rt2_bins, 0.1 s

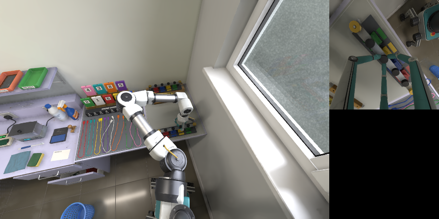R -4 -542 65, -1 0 -100, 77 63 -1, 21, tips 0 -17 199, 14 8 199, -15 8 199. Base. Head -84 56. Camera 81 -82 996, 6 -55 -83, -99 -11 0

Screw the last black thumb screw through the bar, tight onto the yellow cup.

0 128 128 128 128 127 131 246 128 124 129 132 130 130 125 131 130 128 128 128 128 128
